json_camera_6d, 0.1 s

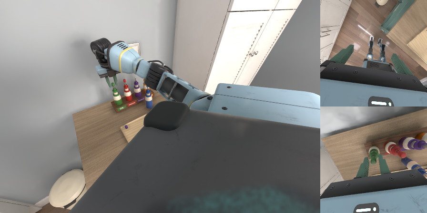R -285 -136 672, -8 65 75, 81 -40 43, 28. L -317 144 58, 0 74 67, 50 -58 65, 110. Base. Head -60 42. Camera 1419, 0 -74 -67
{"right": {"position": [-0.285, -0.136, 0.672], "rotation": [-0.578, -0.645, 0.500, 0.812, -0.396, 0.428], "gripper": 0.028}, "left": {"position": [-0.317, 0.144, 0.058], "rotation": [-0.868, -0.331, 0.371, 0.497, -0.580, 0.645], "gripper": 0.110}, "base": [0.000, 0.000, 0.000], "head": [-1.049, 0.732]}

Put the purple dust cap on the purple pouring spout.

{"right": {"position": [-0.285, -0.138, 0.669], "rotation": [-0.578, -0.645, 0.499, 0.812, -0.396, 0.428], "gripper": 0.028}, "left": {"position": [-0.316, 0.144, 0.056], "rotation": [-0.868, -0.333, 0.370, 0.497, -0.580, 0.645], "gripper": 0.110}, "base": [0.000, 0.000, 0.000], "head": [-1.049, 0.732]}
